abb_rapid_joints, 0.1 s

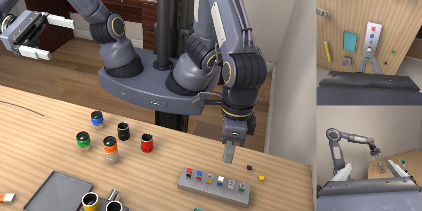R joints 5 24 3 87 63 90 83, 460 -64 355, -14 99 -7, 97 12 -23, 110. L joints -32 27 -66 97 10 54 68, 447 388 135, 12 4 -99, -97 -20 -13, 17. Torso joints 445. Camera 933 425 662, -70 -33 -63, -42 91 0
T_ROB_R: MoveAbsJ [4.8,24.3,3.3,87.3,62.8,89.9,82.7], vmax, fine, tool0;
T_ROB_R: g_MoveTo 110.0;
T_ROB_L: MoveAbsJ [-32.1,26.6,-66.5,97.2,10.1,54.0,67.8], vmax, fine, tool0;
T_ROB_L: g_MoveTo 17.1;
Set_torso [445.1];

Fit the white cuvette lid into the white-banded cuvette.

T_ROB_L: MoveAbsJ [-36.9,38.2,-69.3,96.9,3.4,50.6,73.3], vmax, fine, tool0;
